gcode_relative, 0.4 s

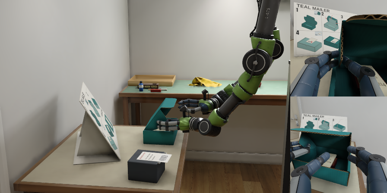R 434 -89 132, 97 22 -3, 22 -96 15, 40, tips 0 -29 145, 12 28 147, -12 28 146. L 524 84 97, 100 -1 -6, -1 -100 0, 0, tips 0 9 145, 12 -6 145, -12 -5 145. Base. Camera 322 1608 583, 17 -96 -23, -99 -17 -2

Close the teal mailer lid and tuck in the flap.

T1 G91 G1 X-6.8 Y36.2 Z39.0 A-16.4 B-2.6 C20.0 S39.4
